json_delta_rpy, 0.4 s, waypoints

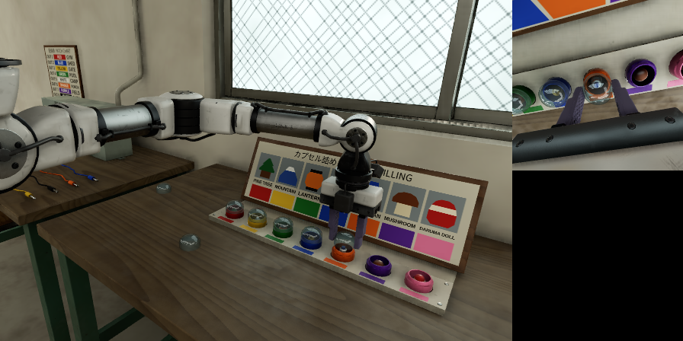R 739 -302 56, 0 0 -100, 2 -100 0, 44. Base. Camera 137 -526 416, 75 58 -33, 62 -79 2

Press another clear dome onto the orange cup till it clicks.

{"arm": {"position": {"x": -0.5, "y": 1.3, "z": 0.7}, "rotation": {"roll": 0.2, "pitch": -0.1, "yaw": -0.2}, "grip": 0.38}, "base": {"forward": 0.1, "left": 0.0, "turn_left": 0.0}}
